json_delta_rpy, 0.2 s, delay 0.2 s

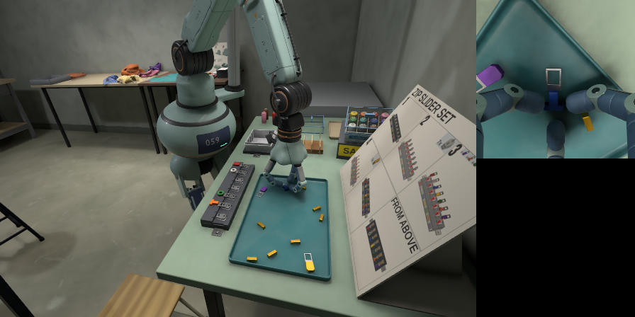R 455 14 15, -1 -1 -100, 60 80 -1, 25, tips 0 -20 132, 17 10 133, -18 10 133. Base. Camera 878 -403 433, -75 46 -48, 56 82 -8

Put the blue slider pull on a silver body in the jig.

{"arm": {"position": {"x": 0.7, "y": -0.5, "z": -4.1}, "grip": 0.10, "thumb": {"thumb_x": 0.0, "thumb_y": 4.1, "thumb_z": 0.0}, "index": {"index_x": -4.5, "index_y": -2.2, "index_z": 0.1}, "middle": {"middle_x": 4.8, "middle_y": -2.8, "middle_z": 0.1}}}
